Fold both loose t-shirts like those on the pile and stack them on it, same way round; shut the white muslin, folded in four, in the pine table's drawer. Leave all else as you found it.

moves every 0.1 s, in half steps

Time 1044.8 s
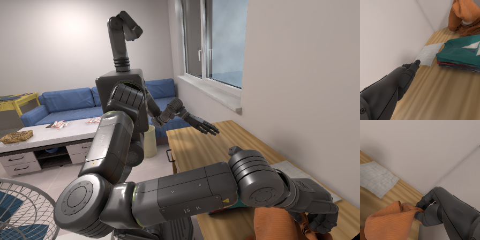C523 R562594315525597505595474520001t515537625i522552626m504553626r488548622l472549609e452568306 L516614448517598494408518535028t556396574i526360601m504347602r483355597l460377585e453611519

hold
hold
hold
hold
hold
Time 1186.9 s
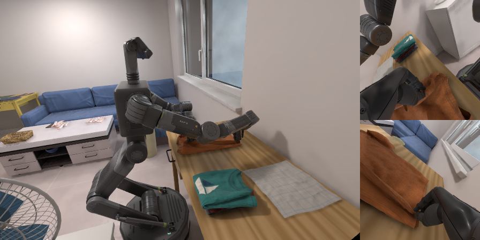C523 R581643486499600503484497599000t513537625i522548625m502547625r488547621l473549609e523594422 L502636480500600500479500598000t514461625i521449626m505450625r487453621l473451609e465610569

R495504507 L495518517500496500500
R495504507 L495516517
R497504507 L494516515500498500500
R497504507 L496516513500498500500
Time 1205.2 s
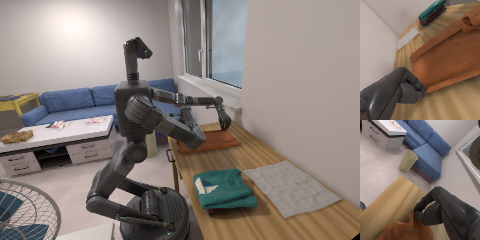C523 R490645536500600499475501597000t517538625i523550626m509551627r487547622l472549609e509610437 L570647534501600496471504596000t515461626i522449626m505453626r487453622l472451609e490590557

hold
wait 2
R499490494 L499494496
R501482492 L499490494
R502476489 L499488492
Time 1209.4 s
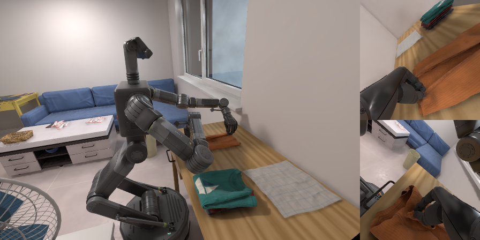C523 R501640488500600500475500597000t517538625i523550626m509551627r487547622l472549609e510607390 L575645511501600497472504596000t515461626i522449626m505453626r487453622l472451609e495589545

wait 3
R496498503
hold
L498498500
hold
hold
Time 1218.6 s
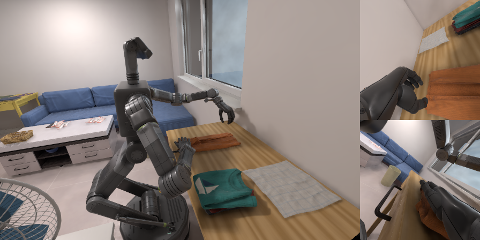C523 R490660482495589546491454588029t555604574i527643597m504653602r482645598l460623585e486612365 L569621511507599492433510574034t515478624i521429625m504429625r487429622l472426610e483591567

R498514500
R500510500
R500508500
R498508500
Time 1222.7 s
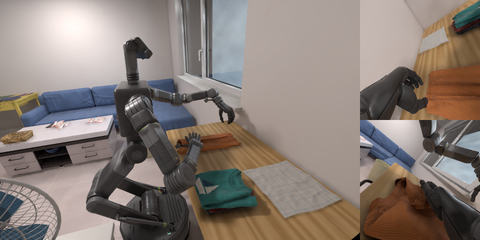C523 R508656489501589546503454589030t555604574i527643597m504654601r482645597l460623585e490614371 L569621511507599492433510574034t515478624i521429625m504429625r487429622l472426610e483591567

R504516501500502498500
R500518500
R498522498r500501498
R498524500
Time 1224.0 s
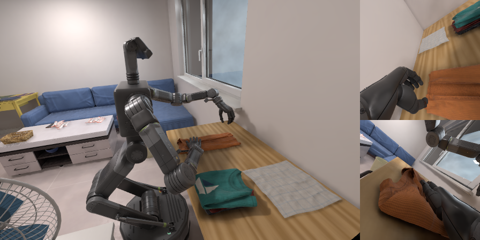C523 R508665489501589546503454589030t556604574i527644596m504654601r482645597l460623585e490615373 L569621511507599492433510574034t515478624i521429625m504429625r487429622l472426610e483591567

R498502500 L498496500
R498492500t501499501e502488502 L498486500e499496494
R498474500e500470502 L498468500e495486485
R500456500500500498500e496456501 L498450500e495474479
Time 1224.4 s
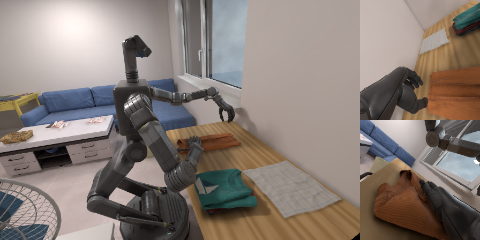C523 R508661489502589546503454589031t557603575i527644596m504654601r482645597l460623585e490613373 L569617511507599492433511574034t515478624i521429625m504429625r487429622l472426610e483590566

R498444500t499500500e494452501 L498442498e496468476
R498448500e494454501 L498448498e497466478
R498452500e494456501 L498456500e495466481
R498458500e492458503 L498460500e495466483
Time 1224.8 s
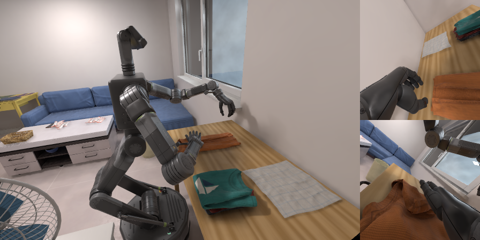C523 R508651489502589546503454589030t556604575i527644596m504654601r482645597l460623585e489603373 L569606511507599492433511574034t515478624i521429625m504429625r487429622l472426610e482583562

R498460500e488460504 L498462502e495468483
R496470501e487466506 L498472500e493472481
Re486484504 Le495490485
hold
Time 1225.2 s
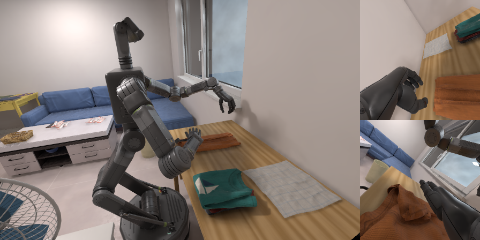C523 R508647489502589546503454589030t556603575i527644596m504654601r482645597l460623585e486597374 L569602511507599492433511574034t515478624i521429625m504429625r487429622l472426610e481577558

R498500500500500502500
R500496500
hold
hold
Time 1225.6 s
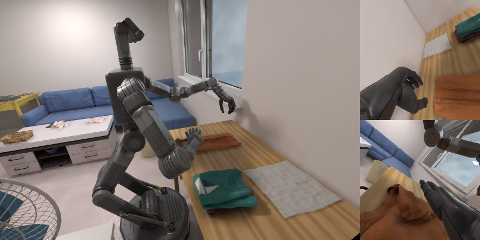C523 R508647489501589546503454589030t556603575i527644596m504654601r482645597l460623585e486597374 L569602511507599492433510574034t515478624i521429625m504429625r487429622l472426610e481578558

R504490499498502500500 L496498501500498500500
R512480498496506501500 L496502503498494500500
R524472496494508501500 L497506505498490502500
R528468496494510501500 L497506505498488502500
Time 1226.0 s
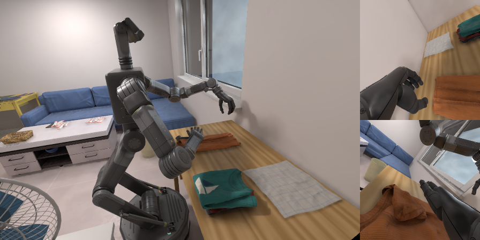C523 R512643488503590544507456590030t556603575i527644596m504654601r482645597l460623585e487596373 L569604512506599492430510570034t515478624i521429625m504429625r487429622l472426610e480579558

R534464497494510501500 L494508503498488502500
R536462496492512503500 L495510505496486503500
R539460494492514503500 L493510505496486503500
R541460493492516503500 L493510507496484503500
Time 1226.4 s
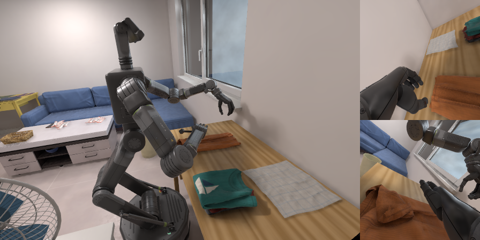C523 R520636487504592539516461591030t556603575i527644596m504654601r482645597l460623585e488596374 L568606512505599490423510563034t515478624i521429625m504429625r487429622l472426610e478581559

R543464493493516505500 L495512507496484503500
R546468495493516505500 L495512507496482503500
R548470494493518505500 L493514507496482503500
R549474492493520505500 L493512507496482501500
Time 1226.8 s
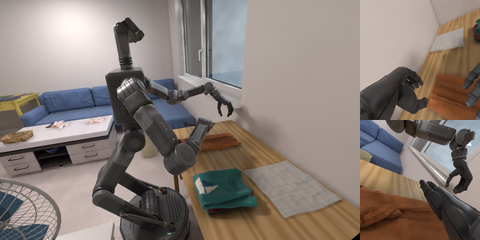C523 R529630486505594533529467590030t556603575i527644596m504654601r482645597l460623585e491595376 L567609514505599488416510553034t515478624i521429625m504429625r487429622l472426610e476584560

R551476492493520507500 L493514507496482501500
R551476492493520507500 L493514505496482503500
R549476492493520507500 L493514507496482503500
R549480490495520507500 L495514507496482503500
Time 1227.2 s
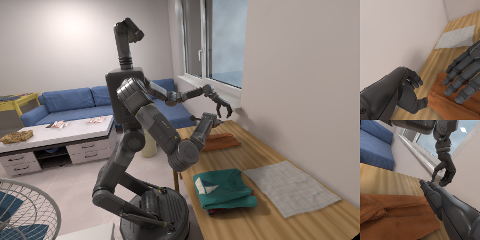C523 R540625484504596528543473586030t556603575i527644596m504654601r482645597l460623585e494594379 L566612515505599486409510541034t515478624i521429625m504429625r487429622l472426610e473587560

R549482490495520509500 L495512507494482501500
R547484492495520509500 L493512505494484501500
R545484493497520507500 L493512507496484501500
R543488491497518507500 L495510507496486501500
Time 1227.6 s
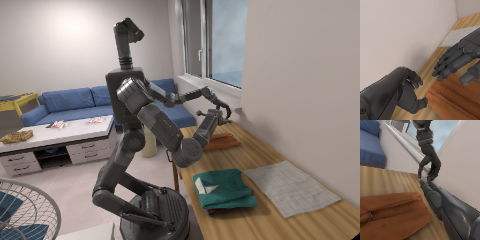C523 R550623482502597525556478580030t556603575i527644596m504654601r482645597l460623585e498593382 L565615516506598483405511530034t515478624i521429625m504429625r487429622l472426610e470590560

R541490491497518507500 L495510505496486503500
R538492494499516506500 L495508505498488500500
R534494495499516504500 L494508503498488500500
R529496493499514504500 L494508503498490500500
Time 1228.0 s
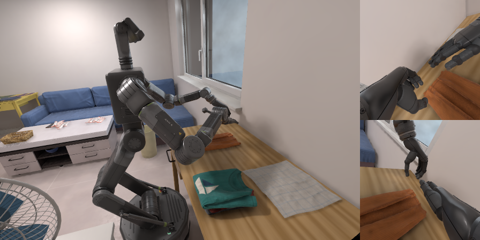C523 R558622480500597524566482573030t556603575i527644596m504654601r482645597l460623585e500592385 L565618517507598482403511521034t515478624i521429625m504429625r487429622l472426610e468592560

R517496495501510504500 L496504503498492500500
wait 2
R498498500
hold
Ri500500501
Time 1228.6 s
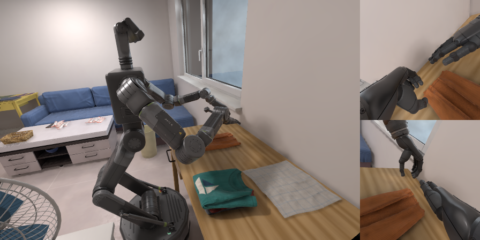C523 R560622480500597524569483571030t556603575i527644596m504654601r482645597l460623585e501592386 L565618517507598481402511518034t515478624i521429625m504429625r487429622l472426610e467593560

Rt512491505i499494506m500499500r500499501
R498498500t523465522i497483517m500486512r501493507l501499502
Rt512435540i495475521m500471520r503484514l504495506
Rt476412546i495469521m500458520r504478517l508489512
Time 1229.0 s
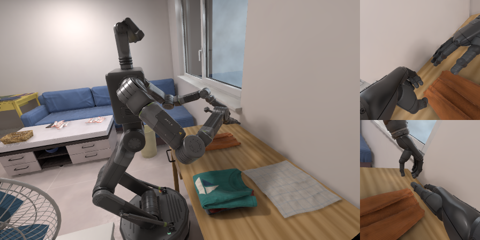C523 R560622480500597524568482571045t577575593i524629611m504640614r483638604l461622587e501592386 L565618517507598481402511518034t515478624i521429625m504429625r487429622l472426610e467593560

Rt445416531r504476515l509487512
Rt450444512r502483509l508487511
Rt467471499m500493501r501484506
Rt485488497r501490504l502496503
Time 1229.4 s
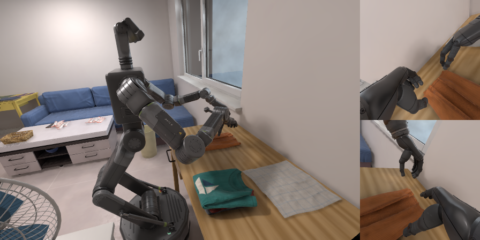C523 R560622480500597524568482571096t523492625i521605625m504609625r487613619l471606601e501592386 L565618517507598481402511518034t515478624i521429625m504429625r487429622l472426610e467593560

R500498500t492502500i500496501m500494500r501490502l501496502 L500498500t500504500i500496500m500496500r500496500l500496500
R509500503498504502500t496511501i500491501m500490500r500489501l501493504 L504502499498500502500t500505500i500495500m500495500r500494500l500495500
R517500507497508505500t499511501i500489501m500488500r500488500l501491505 L510504500499498504500
R524502510497510507500t500511500i500493499m500488500r500488500 L514508502499496504500
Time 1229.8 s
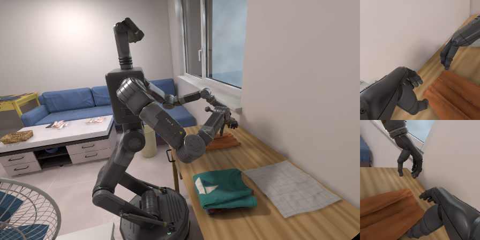C523 R562622480499597523571484569083t515498625i521595626m504598625r487599622l472599605e502592388 L566619517506598481402509518042t515482624i521425626m504424625r487424622l472422610e468592559

R528504510497512507500t500510500i500492499m500488500r500488500l501495502 L516508501499494504500
R530506509497512509500t500510500i500491500m500488500r500488500l500492503 L516510501497494505500
R530506509497512509500t500511500i500489500m500488500r500488500l500491502 L518512501497496505500
R530508509497514509500t500510500i500489500m500489500r500489500l500490502 L519514503497496505500
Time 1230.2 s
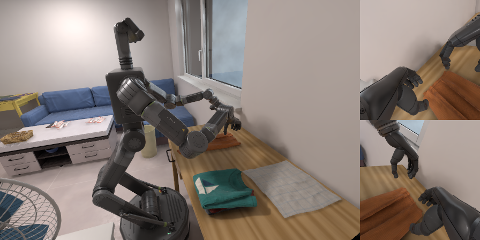C523 R568624482494597522577490563059t515510625i521584626m504584626r488584621l472590609e505591394 L569622518503598479401506514043t515482624i521424626m504424625r487423622l472421610e471591556

R530510511497514507500t500502500i500499500m500499500r500496500l500492500 L518514501499494504500
R530512511497514507500t501513498i500494499m500496499r500497500l500493500 L518516501499494504500
R528514512499514508500t500501500i500497500m500498500l500497500 L516518501497494505500
R528514510499512508500i500498500m500498500r500498500l500497500 L516520501497496505500
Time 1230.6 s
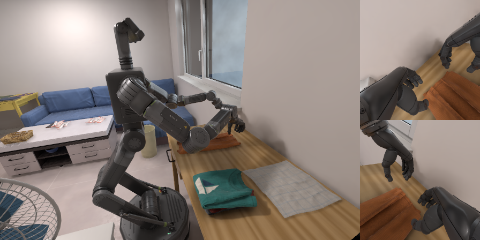C523 R574627485491597521583496556042t516520624i521577625m505578625r488578622l472580609e508590401 L574625518500597477401503510043t515482624i521424626m504424625r487423622l472421610e474590553

R528516508497512507500t500509498i500494499m500495499 L516520501499496504500
R524516508497512505500t500499500i500499500m499499500 L514520500499496504500
R520520509499510504500 L510522498499496504500
R517520507499508504500 L508524501501496504500
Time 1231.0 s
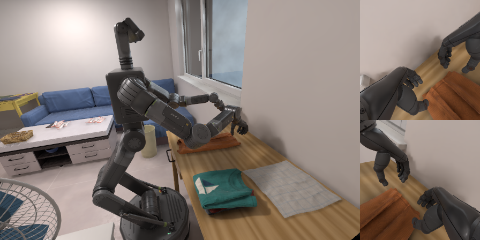C523 R579631486488597520587501549040t515520624i521575625m504576625r488577622l472578609e510589408 L577630518497597476400499508043t515482624i521424626m504424625r487423622l472421610e477588550

R517520507499508504500m500501500 L508524499501496504500
R515524506499508504500 L506526499
R511526506498506502500 L506526499501498504500
R509528505498506502500 L504528497
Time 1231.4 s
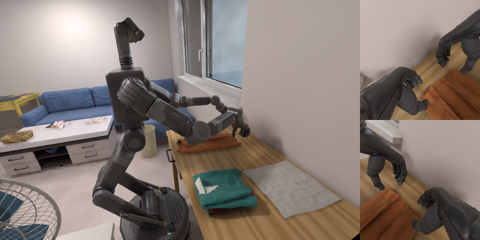C523 R583636488486597520590504544044t515517624i521576625m504576625r488577622l472578609e511589413 L578636518495597476400496506043t515482624i521424626m504424625r487423622l472421610e480588546

R507526505498504502500 L504526497500498502500
R504526501 L500526498
R500522502 L498522500
R498520500 L498520500
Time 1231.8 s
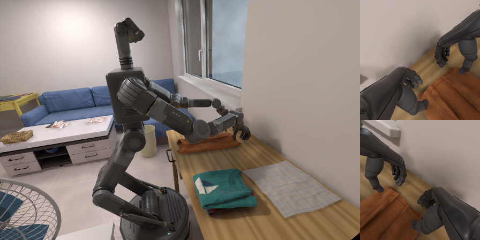C523 R584642489485597520590506543044t515517624i521576625m504576625r488577622l472578609e510589417 L579642518494597476400495505043t515482624i521424626m504424625r487423622l472421610e481588544

R498516500 L498518500
R498516498 L498514498
R498514500 L498512500
R498512500 L498512500
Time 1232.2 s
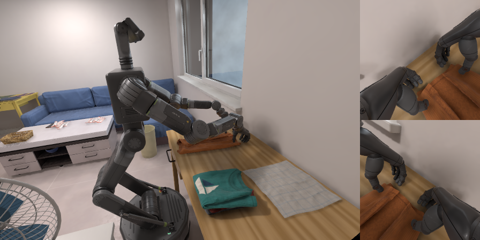C523 R584646488485597520590506543044t515517624i521576625m504576625r488577622l472578609e510589418 L579645518494597476400495505043t515482624i521424626m504424625r487423622l472421610e481588542

R498508500 L498510500
R498508498 L498508498
R498506498 L498506498
L498502500
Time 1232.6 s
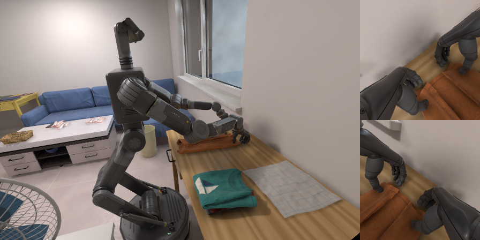C523 R584648488485597520590505543044t515517624i521576625m504576625r488577621l472578609e510590418 L579648518494597476400495505043t515482624i521424626m504424625r487423622l472421610e481588541

R498500500
hold
hold
R496502499t500504500i500496500m500497500r500497500l500496500 L496500501t500497500i500504500m500503500r500504500l500502500
R493502497t500505500i500495500m500495500r500495500l500495500 L494502501t500495500i500505500m500505500r500505500l500503500
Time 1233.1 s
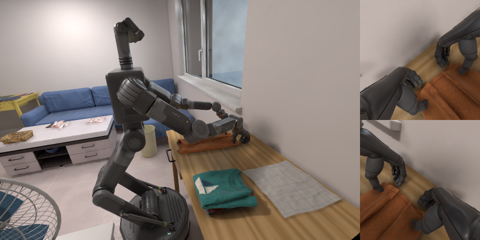C523 R584648489485597520590505543041t515519625i521574625m504575625r488576621l472576609e509590419 L579648518494597476400496505041t515481624i521426626m504425625r487424622l472422610e481588541

R491502497t500505500i500495500l500495500 L492502499500500502500i500505500
R491502497t500505500i500495500m500495500r500495500l500495500 L490502500t500496500i500506500m500505500r500505500l500503500
R491502497t499504500i500495500m500495500r500496500l500495500 L490502500t500497500i500506500m500505500r500505500l500503500
R491502495t499505500i500495500m500495500r500496500l500495500 L490502502t500497500i500506500m500505500r500505500l500503500
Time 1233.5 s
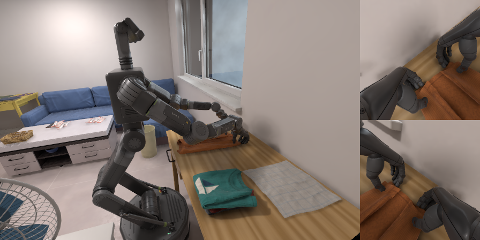C523 R583648488486597520590505543029t515524625i521567626m504569625r488571621l472570609e509590418 L578648518494597476400495505029t515477624i521433626m504432625r488429622l472426610e480589542

R491504495t500505500i500494500m500495500r500496500l500495500 L490502502t500497500i500506500m500505500r500505500l500504500
R491504495t500505500i500494500m500495500r500496500l500495500 L490502500t500497500i500506500m500505500r500505500l500504500
R491504495t500505500i500494500m500495500r500496500l500495500 L490502500t500497500i500506500m500505500r500505500l500505500
R491504495t500505500i500494500m500495500r500496501l501495500 L490502500t500497500i500506500m500505500r500505500l500506500
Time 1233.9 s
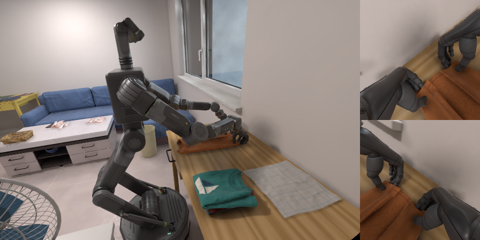C523 R582648488486597520590505543018t515529625i521560626m504563625r488567621l472564609e508591416 L577648518494597476400495505019t516473624i521440626m504438625r488435621l472431610e479590543

R491504495t500505500i500494500m500495500r500496501l501495500 L492502499t500496500i500506500m500505500r500505500l500506500
R491504495t500506500i500494500m500495500r500496500l500495500 L492502499i500506499m500505500r500505500l501506500
R491504493t500506500i500494500m500495500r500495500l500495500 L490502500t499496500i500507499m500505500r500505500l501507500
R491506493t500507499i500493499m500495500r500495500l500495500 L490502502t499496500i500506499m500505500r500504500l500506500
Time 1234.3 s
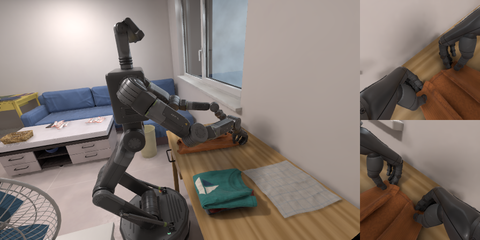C523 R581648487486597520590505543008t516534625i521555626m504557625r488563621l472558609e508592415 L576648518494597476400495505009t515469624i521447625m504443625r488440621l473439610e478591544

R491504495t500508499i500492499m500495500r499496500l500495500 L490502502t500496500m500505500r500504500l500506499
R491504495t499508499i500492498m500494500r499495500l500495500 Lt500495500i500504499m500505500r500504500l500506499
Rt500503499m500494499r500495500l500495500 L494502499t500495500i500504500m500505500r500504500l500506500
Rt500502499i500498499m500494499r500495500l500495500 Lt500494500m500506500r500504500
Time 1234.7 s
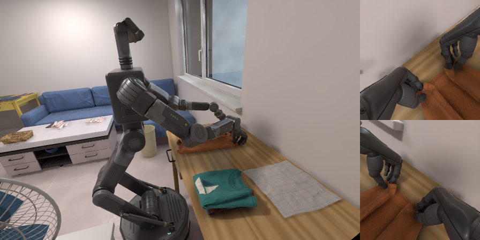C523 R580648487486597520590505543002t515535626i521551626m504553626r487557622l472552609e507592414 L575648518494597476400495505002t515466625i522451625m504448626r488445621l472446609e477591544

Rm500493499r500495500 Lt500493500m500506500r500504500l500505500
Rt500506498i500497499m500499499r500494500 Lt500492499r500504500
Rt501519494i499492497m501497498r500492500 Lt500489497i499504499m501504498r500506500
Rt503530488i498487494m501494496 Lt502477492i498511496m501508496
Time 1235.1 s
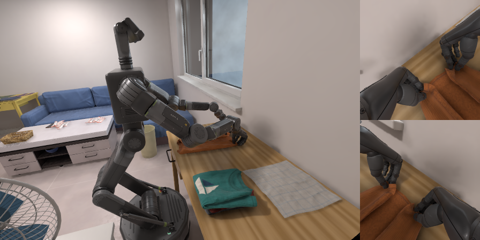C523 R580648487485597520590505543001t515534625i521549625m504551625r487549622l472549609e507592414 L575648518494597476400495505000t516464625i522450625m504450626r488451622l472450609e477591544

Rt504537484i498482492m501491496 Lt503467485i497517492m501510494
Lt503466483i498518491m501511494
Ri494487494 Lt503467484
R498504498i497484492m501491495
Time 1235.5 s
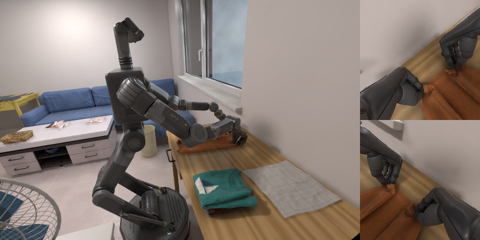C523 R580648487485597520590505543000t514537625i522548625m504551626r487547622l472549609e507592414 L575648518494597476400495505000t515460624i521450625m502451626r488453621l472451609e477591544

Rt506534484
Li498519491
hold
R498498498500502500500 L496498501500500500500
R498490498500502498500 L496490501500500498500
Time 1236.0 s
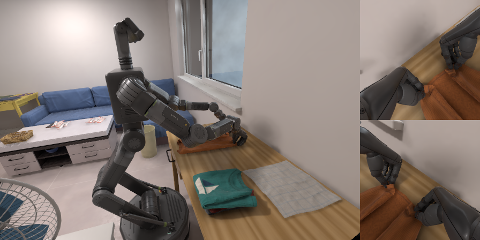C523 R580648487485597520591505542000t514538625i522549625m504552626r487547622l472549609e507593414 L575648518494597476400495505000t515460624i522451625m502451626r488453621l472451609e477591544

R496480499 L494480501499500496500
R494472499501500496500t505529487i497484493m500491496 L492472499499500496500t503473488i497516493m503509496
R491466497503500495500t503521492i498488495m500493497 L492466499501500496500t502481493i498512495m503507497
R491466497503500495500t503516494i498490496m500495497 L492464499501500494500t501485495i498509496m502506497
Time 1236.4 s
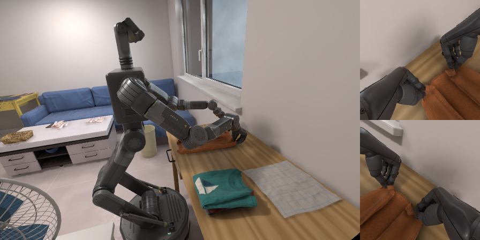C523 R579643487488597521591502542000t514539625i523548625m503551626r487547622l472549609e507593411 L574642518497597476400498505000t516460624i523451625m504451627r488453621l472451609e475593547

R489464498501500496500t503517494 L488464498499500494500
R487464496501500496500m501495498 L486466498499500496500
R483466497503500495500e498498476 L484464499499500496500i498509496e487502522
R479468497503500495500 L482466499499500494500
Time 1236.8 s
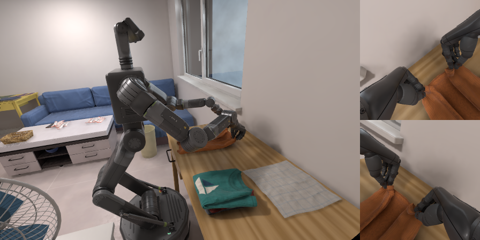C523 R577636486491597523591499542000t513539625i522548625m504551626r487547622l472549609e506593407 L571636518500597476400502505000t515460625i521452625m504451626r488453621l472451609e471594551

R479470495501500496500 L477468498
R479470495501500496500 L477472496499500496500
R481474495 L479474495499500496500
R481480497502498498500 L481480497
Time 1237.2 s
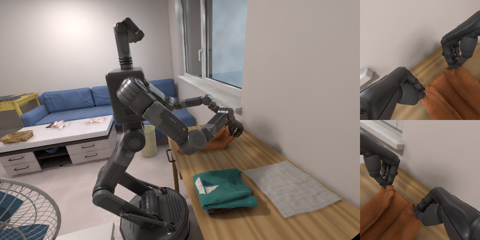C523 R573631485494597524591496542000t513539625i522548625m504551626r487547622l472549609e505594403 L567631517503597476400505505000t515461625i520452625m504451626r488453621l472451609e468596554

R485486496 L488486498500500498500
R491492497 L494492499
hold
hold
R498496500 L498496500
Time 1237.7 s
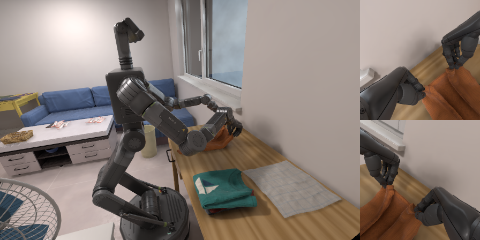C523 R572630485494597524590495542000t513539625i522548625m504551626r487547622l472549609e504594401 L566629517504597475400505505000t515461625i520452625m503451626r488453621l472451609e466596555

R492490499 L492490499
R488484498502500498500 L486484498
R483480497 L481480497500500498500
R479476495500500498500 L479476497
